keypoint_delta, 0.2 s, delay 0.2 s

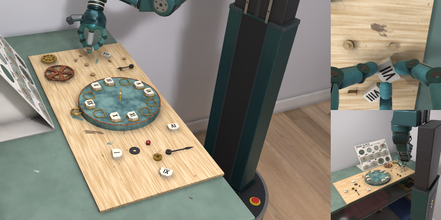R -208 838 1489, -11 99 4, 2 -3 100, 26, tips 0 -22 152, 20 11 152, -17 10 153. Base. Camera 889, 5 60 80, 100 -9 0

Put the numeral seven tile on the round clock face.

R564498464410471544400458512t500504498i494496497m507495497 B500500500
